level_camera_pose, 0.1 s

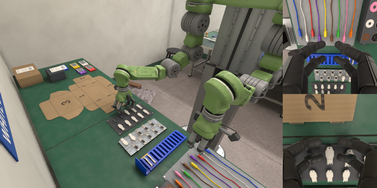R -87 622 690, 0 100 0, 74 0 67, 27, tips 19 -22 131, 18 22 130, -18 21 131, -18 -21 130. L 223 473 339, 0 100 0, -75 0 -66, 18, tips 18 17 147, 18 -17 146, -18 -17 146, -18 17 146. Base. Camera 636, 1 59 81, 100 -2 0
R478655422500600500574500567027t500500500i500500500m500500500r500500500 L556618335500600500425500434018t500500500i500500500m500500500r500500500 B500500500

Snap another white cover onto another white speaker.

R478657422499600500574501567023t500504500i500497500m500497500r500502500
